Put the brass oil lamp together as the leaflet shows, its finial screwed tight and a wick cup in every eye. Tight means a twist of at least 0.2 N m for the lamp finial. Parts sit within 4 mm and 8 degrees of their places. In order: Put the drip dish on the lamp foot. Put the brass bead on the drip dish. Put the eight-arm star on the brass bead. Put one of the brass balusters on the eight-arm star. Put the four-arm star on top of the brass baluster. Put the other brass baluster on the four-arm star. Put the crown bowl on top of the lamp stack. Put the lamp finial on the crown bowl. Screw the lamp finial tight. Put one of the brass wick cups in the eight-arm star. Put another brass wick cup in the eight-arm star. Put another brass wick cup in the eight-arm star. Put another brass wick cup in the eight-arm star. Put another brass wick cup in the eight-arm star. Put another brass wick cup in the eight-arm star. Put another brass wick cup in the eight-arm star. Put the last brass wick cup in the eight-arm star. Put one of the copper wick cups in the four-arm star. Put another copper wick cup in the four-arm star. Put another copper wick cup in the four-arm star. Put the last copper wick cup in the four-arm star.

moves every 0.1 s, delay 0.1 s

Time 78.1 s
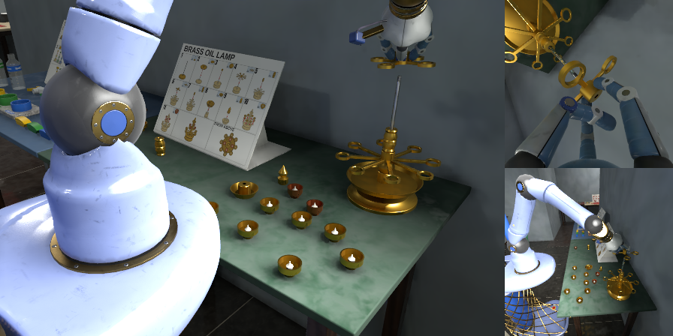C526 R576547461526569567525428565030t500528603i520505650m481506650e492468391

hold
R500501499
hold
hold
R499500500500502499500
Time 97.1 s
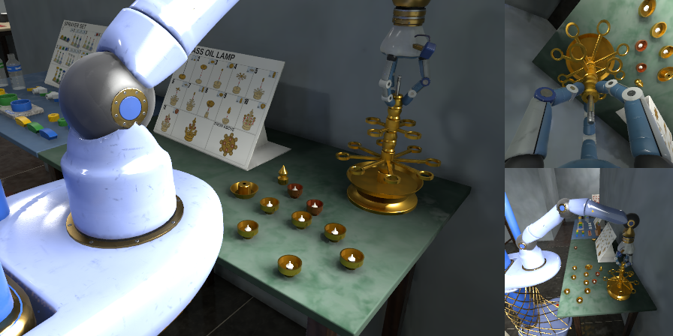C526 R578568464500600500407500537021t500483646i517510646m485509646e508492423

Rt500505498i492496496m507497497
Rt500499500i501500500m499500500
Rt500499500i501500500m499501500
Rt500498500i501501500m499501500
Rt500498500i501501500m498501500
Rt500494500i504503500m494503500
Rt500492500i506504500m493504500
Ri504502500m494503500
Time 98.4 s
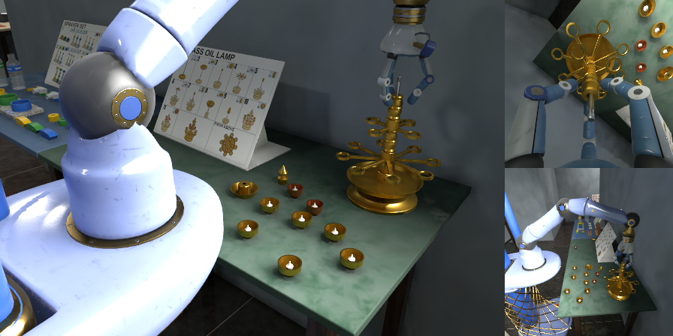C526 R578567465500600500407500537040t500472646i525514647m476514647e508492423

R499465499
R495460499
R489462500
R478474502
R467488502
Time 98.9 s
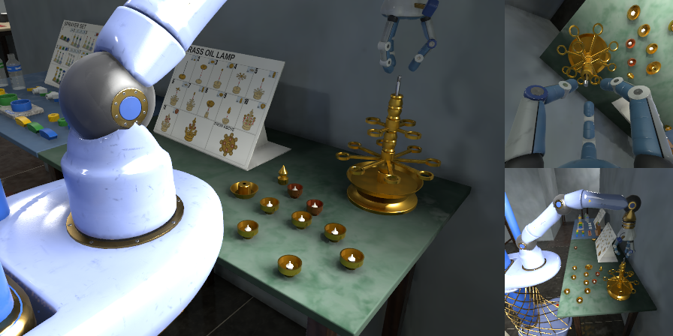C526 R574549465501600501407500537040t500472646i525514647m476514647e506488421

R456504503
R449517504e462473496
R447526504
R448531504
R450534503500500501500
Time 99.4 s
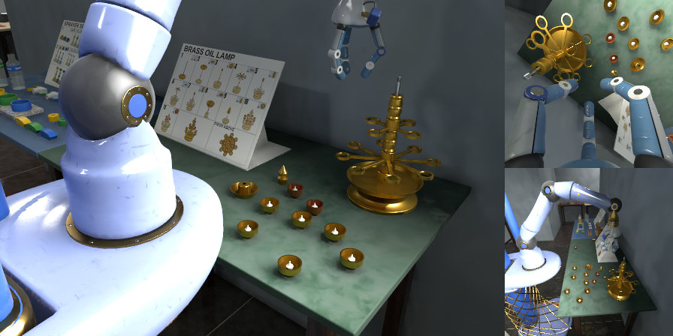C526 R549556466501600500407501537040t500472646i525514647m476514647e488474418

R452536503
R453538503
R453540503
R454540502
R455541501
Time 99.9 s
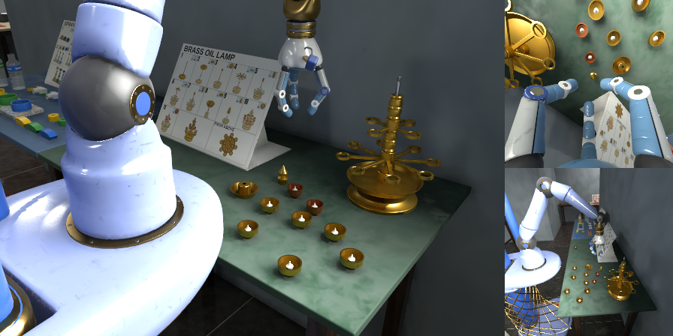C526 R523576468500600500407500537040t500472646i525514647m476514647e478469417

R456542501
R457542500e488507516
R463540498e490509517
R470537498e494511517
R479532499e499512516
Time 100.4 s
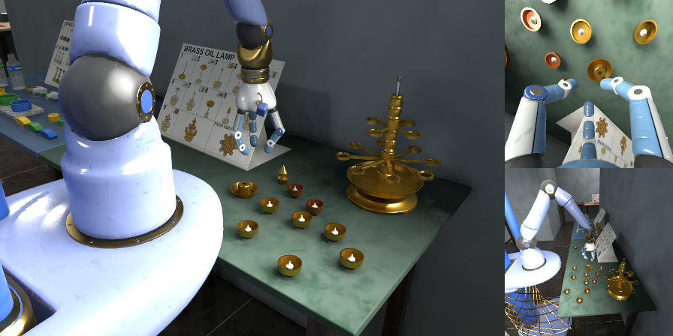C526 R501599467500600500407501537041t500472646i525514647m476514647e472472424

R486527500e501511514
R493519500e503509510
R498511500e503506506
R500505499e502502503
Re501500501
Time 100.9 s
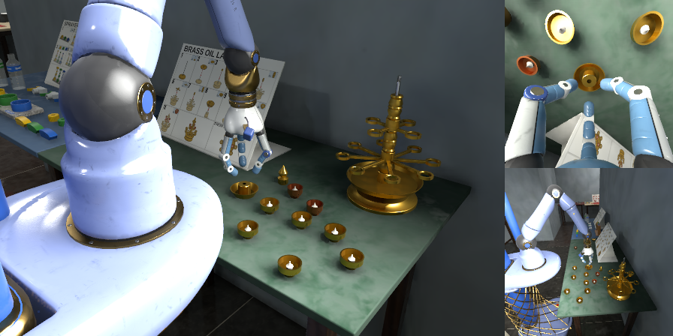C526 R496610467500600500407500537041t500472646i525514647m476514647e472478431

hold
hold
R500503501t500501500i497498499m503498499
R500508501t500505498i492496497m508495497
R500514501t500501500i497499499m503498499
R500518501t500499501i501501501m498501501
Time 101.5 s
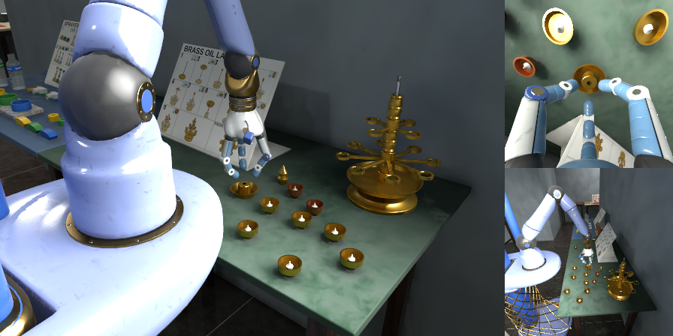C526 R496612467500600500407500537032t500475645i520512645m480512645e473479432

R500518500
R500515500
R500510500
R500506500i501500500
hold
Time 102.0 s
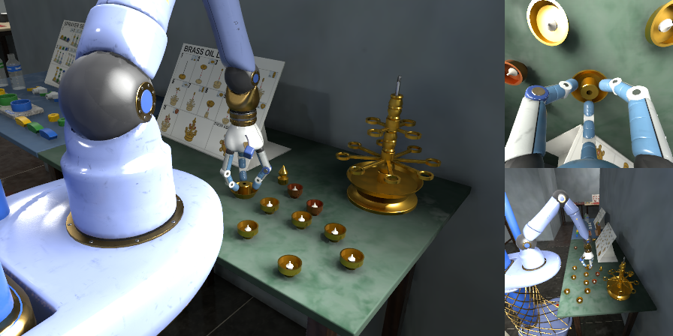C526 R496620467500600500407500537038t500473647i523513647m477513647e475484437

hold
R500500500
hold
Rt500503500i498499500m503498500
Rt500505500i496498500m505497500
Rt500505500
Rt500505500i496498500m505497500
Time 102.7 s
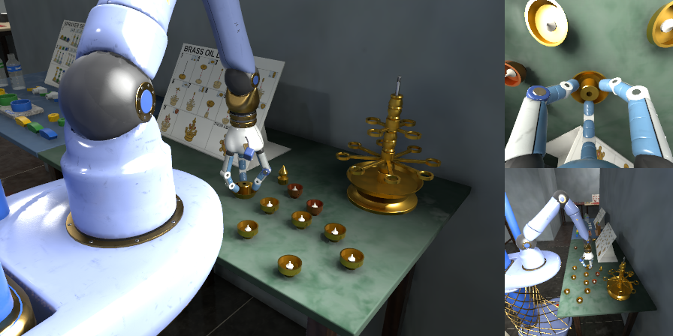C526 R496620467500600500407500537034t500475647i522513647m479512647e476485437

Rt500505500i496497500m505497500
Rt500505500i496497500m501500500
Rt500501499i499499499m502499499
Rt500509495i488493494m513493493
Rt500516491i480489488m522487487
Rt500517492i479488488m522487487
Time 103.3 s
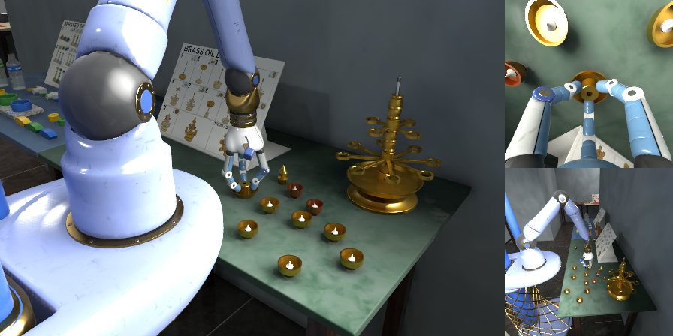C526 R496620467500600500407500537025t500480647i518510647m482510647e476485437

R500498500m521488488
R500494500
R500487499
R503475499
R509463499e493479480
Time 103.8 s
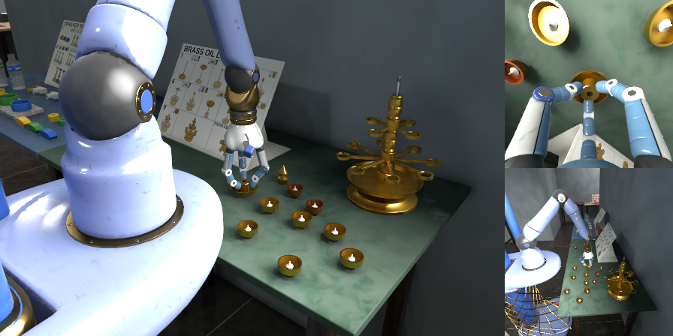C526 R496618467500600500407500537023t500482646i518510646m484509646e475483435

R521455499t500517492i476487486m523487486e496478476
R532452499t500520490i474485483m526486483e502480475
R539452498t500522488i472484481m528485481e506484477
R542453497e507488480
R542454497
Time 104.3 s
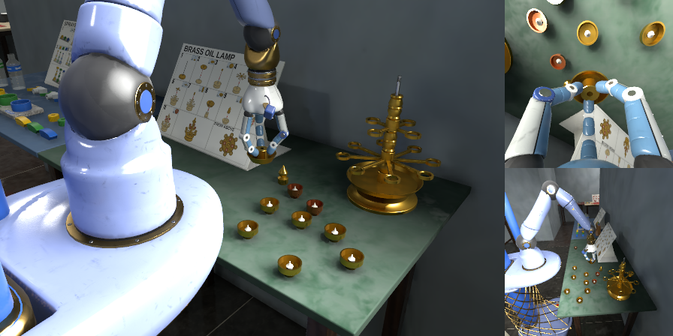C526 R509595467500600500407500537022t500482646i518510646m484509646e475472423

R542454497
R542453498
R542453498
R542454497
R542455497
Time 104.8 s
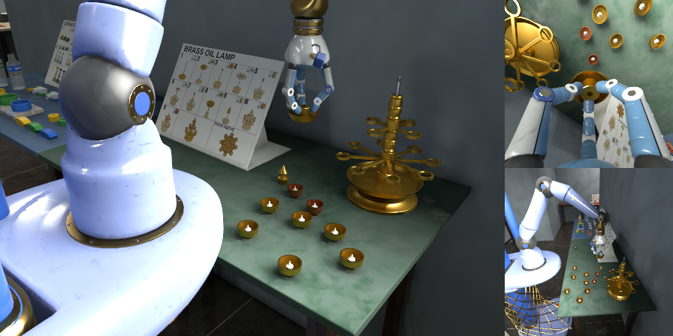C526 R531570466500600500407500537022t500482646i518510646m484509646e480469415

R542455498
R543456498
R546460498
R549466498
R549478498
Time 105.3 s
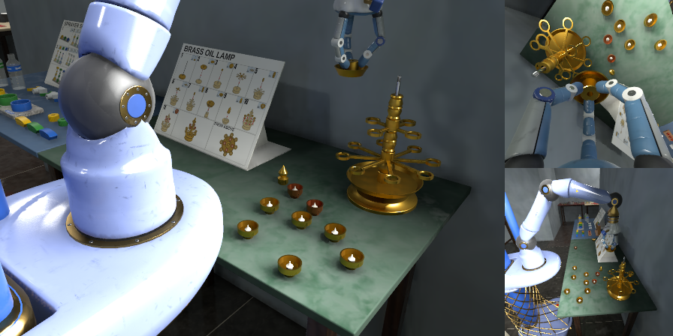C526 R555546465500600500407500537022t500482646i518510646m484509646e490473416

R546490498
R536504499i471484480
R525514500
R513515500
R505511500500500499500
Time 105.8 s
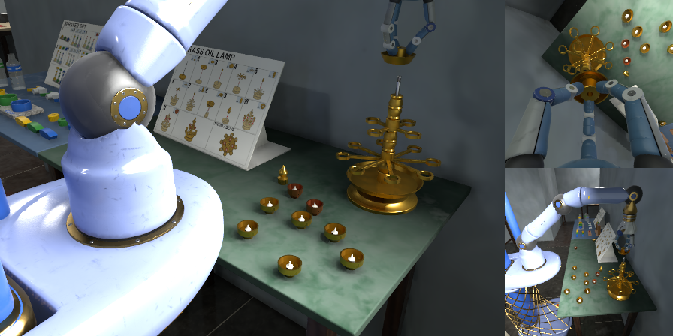C526 R576543464499600500407499537022t500482646i518510646m484509646e508489420

R501506500
hold
hold
hold
R500500500
R501502501
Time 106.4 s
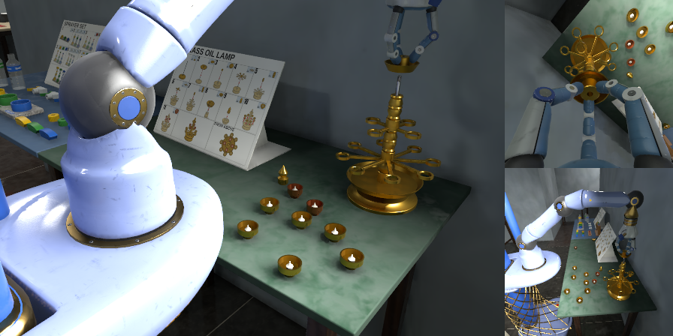C526 R577546464500600500407500537022t500482646i517510646m484509646e508490420

R501505502
R501508501t500521489m528486481
R501509501
R500508500
R500505500
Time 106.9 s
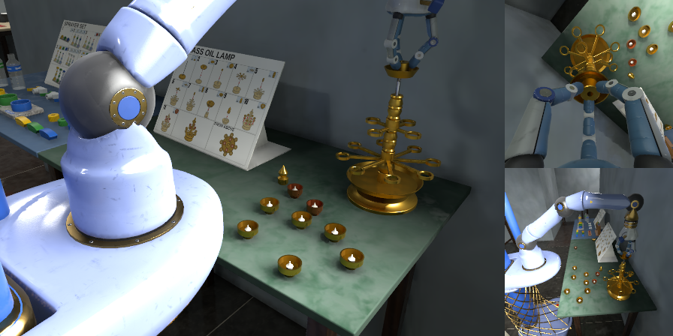C526 R578549464500600500407500537022t500482646i518510646m484509646e509491421

R500503500
hold
hold
hold
R500504500
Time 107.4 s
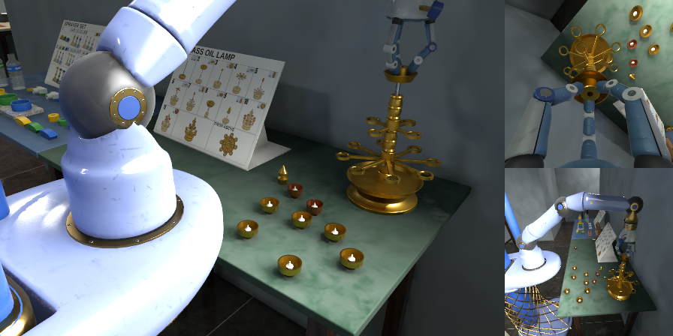C526 R578551464500600500407500537022t500483646i518510646m484510646e509490421

R500509499e498501504
R500514499
R500517500
R500513500
R500508500
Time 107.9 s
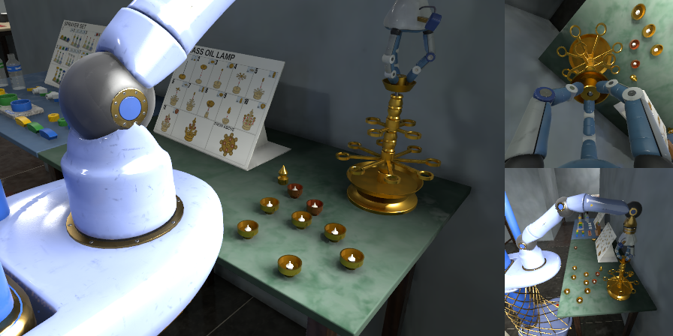C526 R578557464500600500407500537022t500483646i518511646m484510646e508491422

hold
hold
hold
R500500500t500515492i477487486m522489487
Rt500505498i492495497m508496497
Rt500499500i501500500m499500500
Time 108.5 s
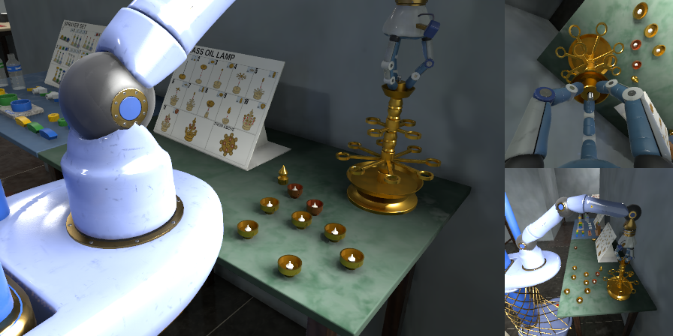C526 R578559464500600500407500537022t500482646i518510646m484510646e508491422

Rt500499500i501501500m499501500
Rt500499500i501501500m499501500
Rt500498500i501501500m499501500
Rt500494500i504502500m495503500
Rt500494500i505503500m495503500
Ri503502500
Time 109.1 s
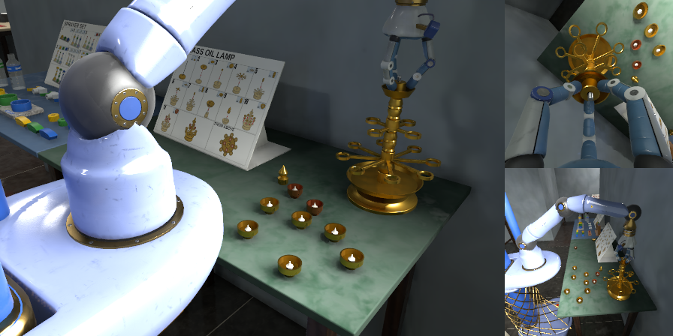C526 R578559464500600500407500537030t500478646i521512647m481511647e508491422

Ri501500500
R500499499
R500494499
R500488500t500499500
R497479501
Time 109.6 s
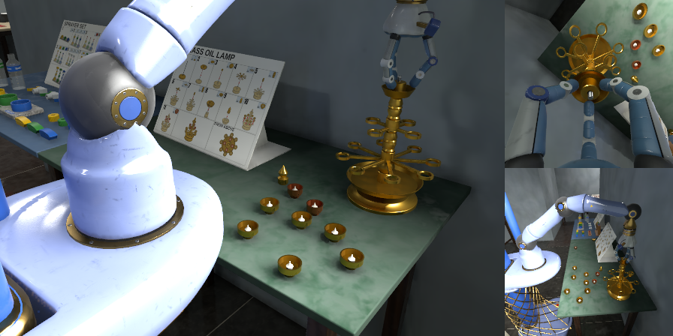C526 R578558464500600500407500537038t500474646i524513647m477514647e508491422

R493473502
R483477504
R473488508
R461504512
R455518514
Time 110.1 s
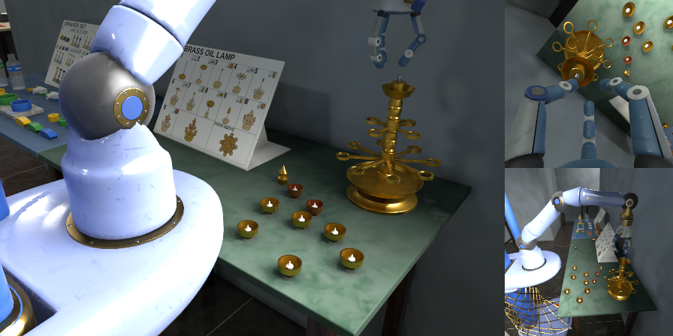C526 R569548467500600500407500537038t500473646i524513647m477514647e503485421

R453529515
R455536515
R458540514
R460543513e482498510
R462546512e485502513
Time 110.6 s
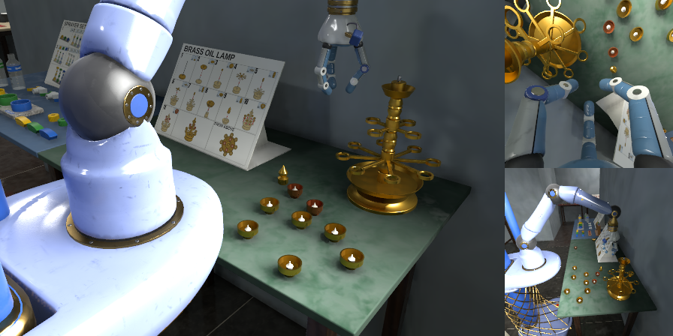C526 R547564474500600500407500537038t500473646i524513647m477514647e489477422

R464547512e489506514
R466548511e492509515
R468549510e493512517
R472546508e495513517
R477542506e497514516
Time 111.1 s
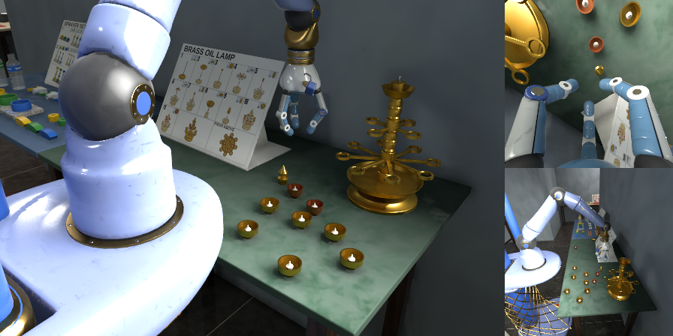C526 R526593480500600499407501537038t500473646i524513647m477514647e483481430

R484535504501500501500e500514513
R491528502
R496519501
R498511500
R500505500
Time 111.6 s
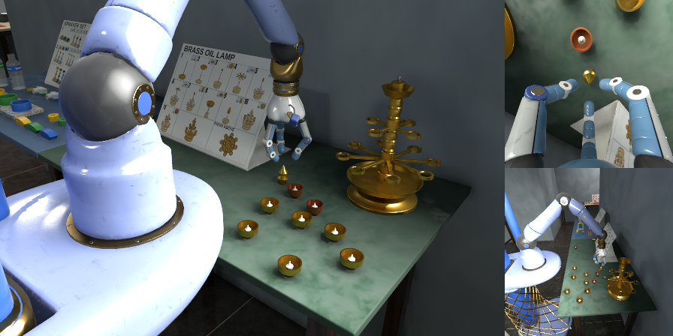C526 R520608482499600500407500537038t500473646i524513647m477514647e483488437

hold
hold
hold
R500504500
R500511500
R500520500
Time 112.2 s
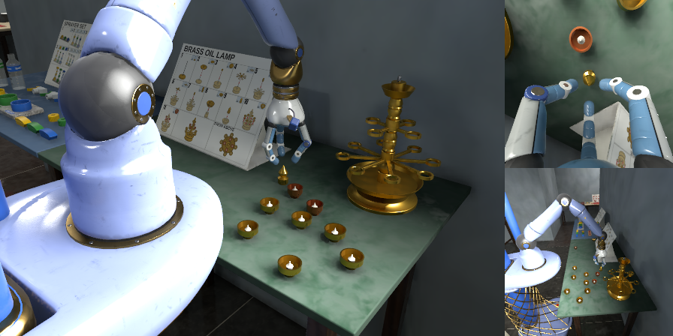C526 R520610481499600500407499537038t500473646i524513647m477514647e483489438

R501527500
R500527499
R500522500
R500515500
R500509500
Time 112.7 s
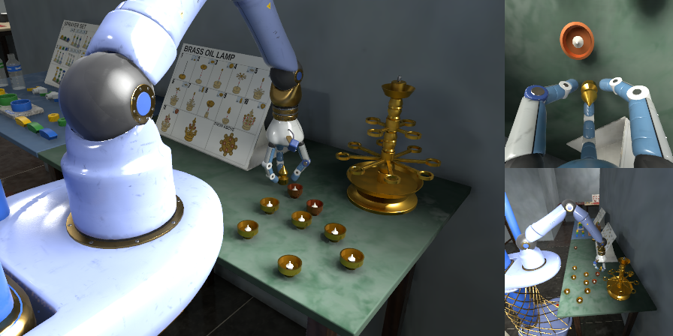C526 R520623481499600500407500537038t500473646i524513647m477514647e486496442

R500504500
R500501500
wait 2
Rt500502500i497499500m503498500
Rt500504500i496498500m504497500
Ri496498500m504497500
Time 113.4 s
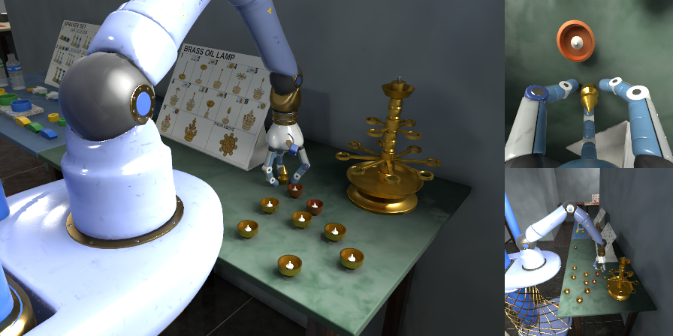C526 R520624481500600500407500537036t500474646i522513647m478513647e487498443

Rt500504500i496497500m505497500
Rt500504500i496497500m505497500
Rt500504500i496498500m505497500
Rt500504501i498499500m502499500
Rt500502500i500500499m500500499
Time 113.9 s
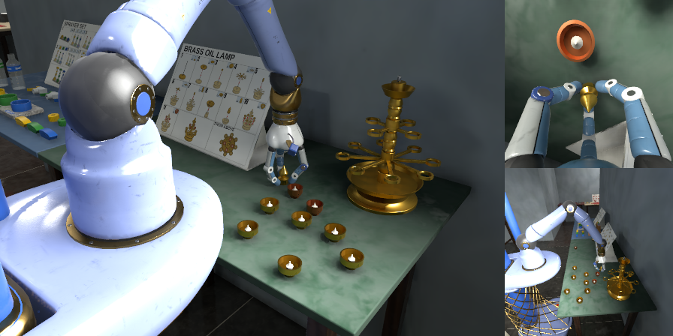C526 R520624481500600500407500537024t500480646i518510647m483509647e487498442

Rt500506497i490495495m510495495
Rt500512493i482490490m519489489
R500499500t500517491i476486486m524486485
R500494500
R500486500i478488487m522487486
R502474499
